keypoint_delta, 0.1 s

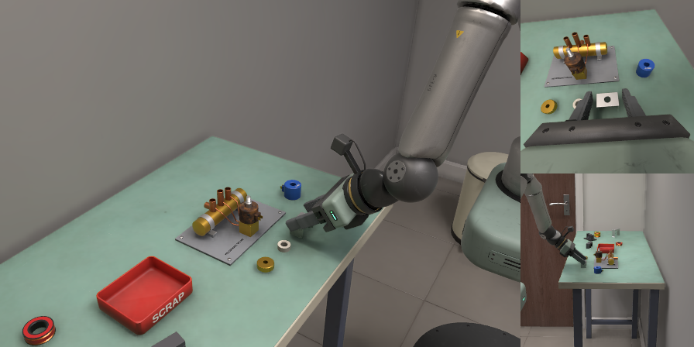R 78 525 724, -64 63 43, 55 -1 83, 53. Camera 560, 0 52 86, 100 0 0

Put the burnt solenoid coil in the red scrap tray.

R491460497504503502499504494
